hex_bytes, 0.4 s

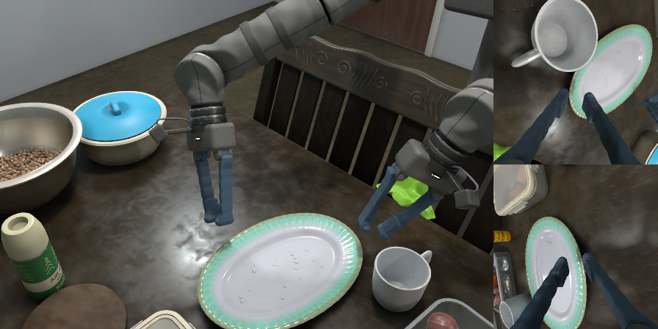R -61 594 585, 8 83 -55, -56 50 66, 24. L 211 593 555, -49 87 -7, -87 -49 3, 24. Camera 670, -1 63 77, 100 2 0

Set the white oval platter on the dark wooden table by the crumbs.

7FE80682280E7FE7F7CDD800802817800800800CE3
